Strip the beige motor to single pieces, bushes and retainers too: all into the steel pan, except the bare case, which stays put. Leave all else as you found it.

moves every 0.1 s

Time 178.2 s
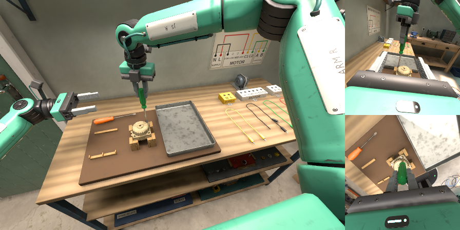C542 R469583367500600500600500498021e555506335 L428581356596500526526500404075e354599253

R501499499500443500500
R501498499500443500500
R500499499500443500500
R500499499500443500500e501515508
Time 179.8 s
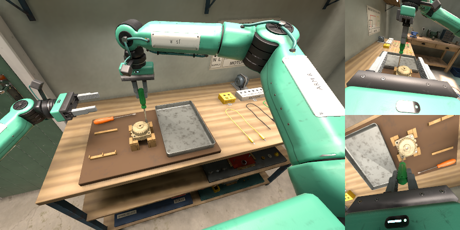C542 R469583366500600500402500480021e560528345 L428581356596500526526500404075e353599253

R502499499500443500500e499509503
R502499500501443500500
R502498500501451500500
R501492499500490500500
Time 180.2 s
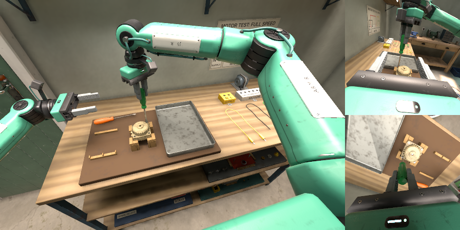C542 R470583367500600500440500420021e560532346 L428581356596500526526500404075e353599253

R501487499500533500500e497488496
R500489498500555500500e497485495
R500495498500559500500e497488496
R500499499500559501500
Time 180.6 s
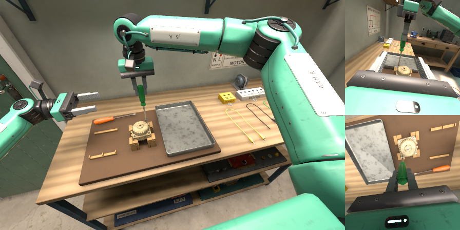C542 R469579366501600500401501486021e559527345 L428581356596500526526500404075e353599253

R501499500500559501500
R501499500500558501500
R501499499500558500500e496490496
R501499499499559500500
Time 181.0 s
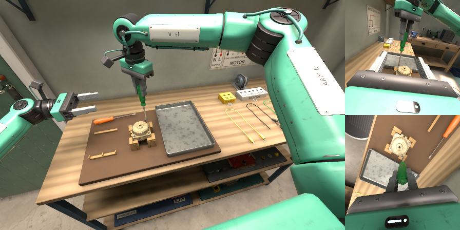C542 R469579366501600500425501566021e559522343 L428581356596500526526500404075e353598253

R501498500500559501500
R501498500500559501500e497488495
R501499500500559501500
R501499500500559500500
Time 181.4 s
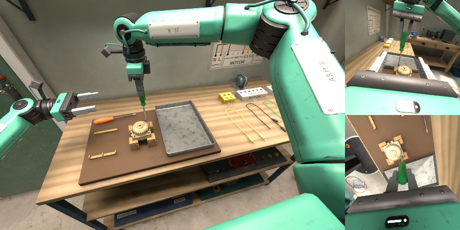C542 R469579367500600500503500600021e558517341 L428581356596500526526500404075e353598253

R502499499500559500500
R502499499500559500500e495486493
R502499499500558501500
R502498500500558501500
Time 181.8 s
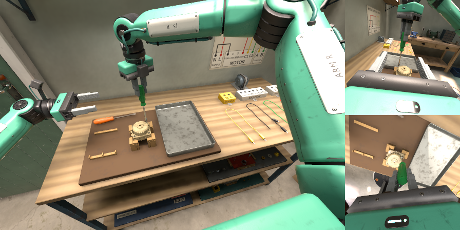C542 R469579367500600500578500563021e557511338 L428581356596500526526500404075e353598253

R503499500500559500500
R502499500500559500500e492484491
R502498499500559501500
R502498498500559501500
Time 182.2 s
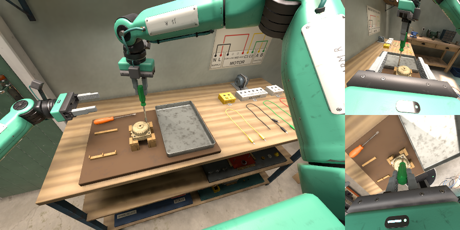C542 R469579367499600500598501481021e555504334 L428581356596499526526500404075e354599253

R503499498499559500500e489485489
R502499499499558500500
R502499499500554500500
R502499499501535500500e495496497
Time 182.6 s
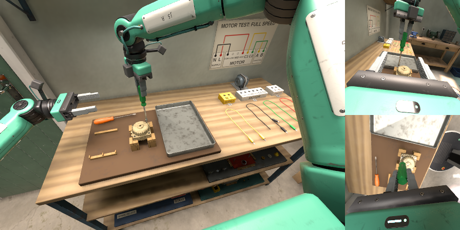C542 R470579367500600500554500416021e551497329 L428581356596499526526500404075e354599253

hold
R502499500500502501500
hold
R501500498500504500500
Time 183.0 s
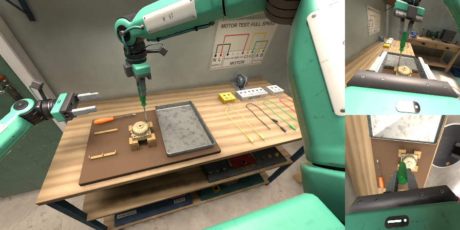C542 R470579367500600500549501413021e552497329 L428581356596500526526500404075e353599253

R500505497500525500500
R500510497500539500500
R501507499500509500500
R501502500500467500500
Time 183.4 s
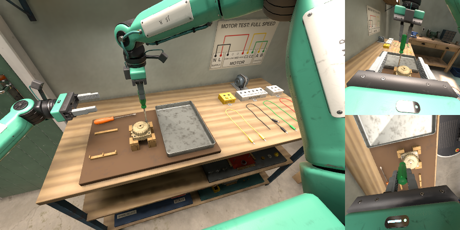C542 R469582366501600501531500405021e549496328 L428581356596499526526500404075e354599253

R502501501500445500500
R501501500500440500500
R500501500500440500500e508520514
R500501499500441500500
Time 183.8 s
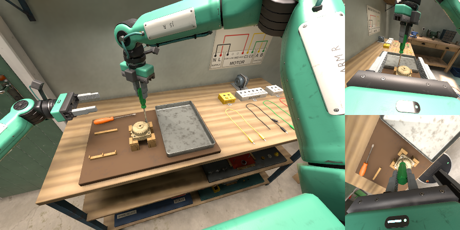C542 R469582367501600500592500462021e553503333 L428581356596500526526500404075e353599253

R500501499500441500500
R500501499499440501500
R501501500499440501500e505520511
R500501499499440501500
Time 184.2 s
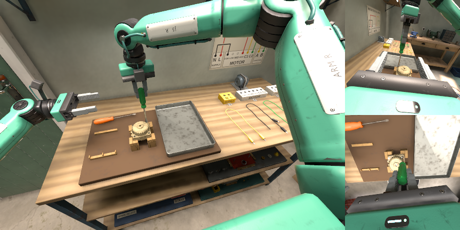C542 R469582367500600500589500546021e556510337 L428581356596500526526500404075e353599253

R500501498500440500500
R500501498500440500500
R501501499499441501500e503517508
R501501499499441501500
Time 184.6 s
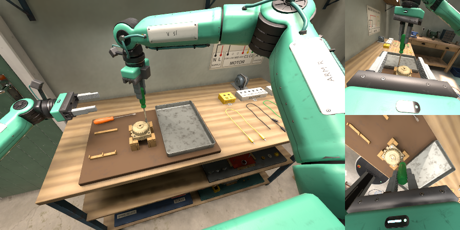C542 R469582367501600500522500598021e557516341 L428581356596500526526500404075e353598253

R501501498499440501500
R501501498499440500500
R501501498499440500500e501514506
R501501498499440500500
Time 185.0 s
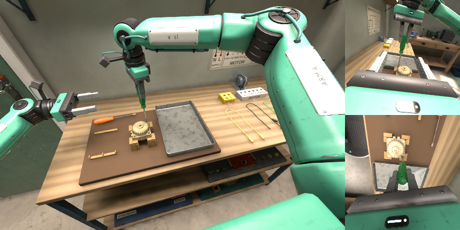C542 R469582366501600501439500579021e558522343 L428581356596500526526500404075e353599253

R501501498499441501500
R502501499499441501500
R502500499499440501500e502512504
R502499499500440500500
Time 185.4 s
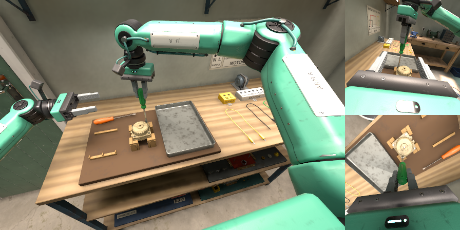C542 R469583366501600500400501504021e559527345 L428581356596500526526500404075e353599253

R501498498500441500500
R502499499500441500500
R502499499500441500500e500510503
R502498500500449501500
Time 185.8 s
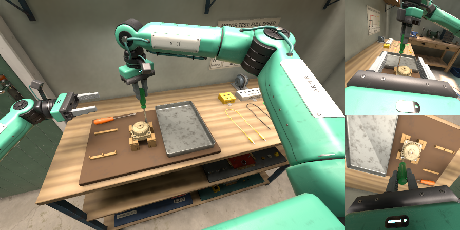C542 R469583366501600501432501427021e560532346 L428581356596500526526500404075e353599253

R501492499500488501500
R500487499500531501500
R500489498500553500500e496487496
R501495498499557500500e496488496
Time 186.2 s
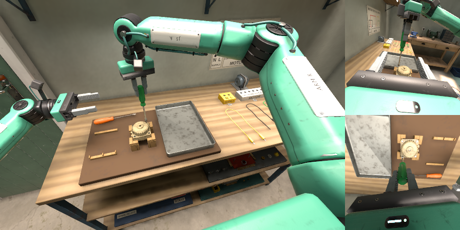C542 R469579366501600500407501462021e559529345 L428581356596500526526500404075e353599253

R501498499500556501500e497490497
R500499500500556501500
R501499499500557500500
R501499499500557500500e496492497
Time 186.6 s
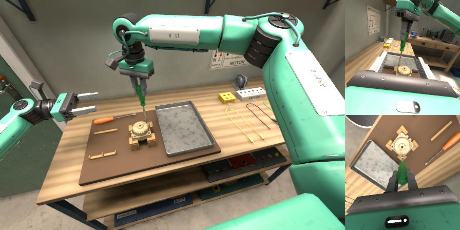C542 R469579366501600500410501544021e559525344 L428581356596500526526500404075e353599253

R501499500500556501500
R501499500500557501500e497489496
R501499500500557501500
R501498499500557501500
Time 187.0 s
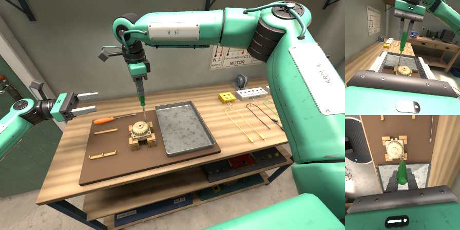C542 R469579366500600500472500596021e558520342 L428581356596500526526500404075e353599253

R501499499500556501500e496489495
R502499500499556500500
R502499500499557500500
R502499500500557500500e495488494
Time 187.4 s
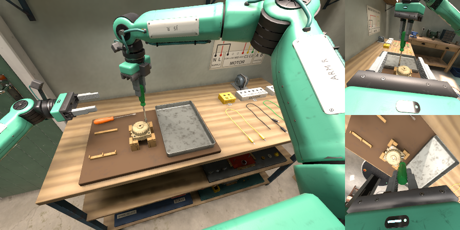C542 R469579367500600499553501585021e557515340 L428581356596500526526500404075e353599253

R502499499500556500500
R502498499500556501500
R502498500500557501500e494485492
R502499500500553500500
